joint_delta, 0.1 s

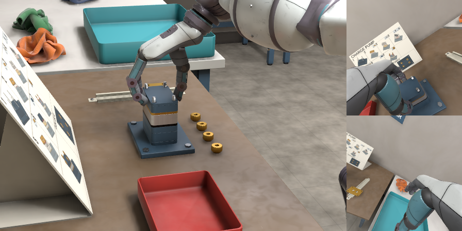R joints 29 106 -4 127 85 -58 42, 545 -429 444, 0 0 -100, 100 0 0, 119, tips 21 -14 152, 30 130 154, 6 130 155. L joints 73 47 -73 111 30 -76 72, 706 162 114, 2 0 -100, -99 -12 -2, 58, tips 22 -18 154, 34 -95 155, 9 -97 155. Torso joints 524. Camera 837 1342 585, -12 -91 -40, -99 13 1

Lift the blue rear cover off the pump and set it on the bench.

L500500500501500500500483t501483497i499509498m500510498
